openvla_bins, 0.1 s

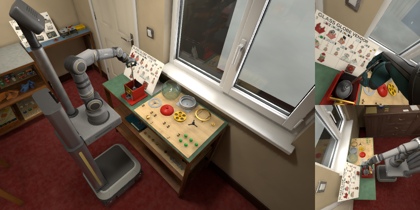R -198 -289 1366, -11 53 84, 89 -33 32, 6, tips 15 26 91, 15 52 92, 5 37 62. Base. Camera 1920, 0 -68 -74

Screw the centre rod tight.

128 128 128 128 127 128 2 128 128 128 128 126 128 128 128 128 128 128 128
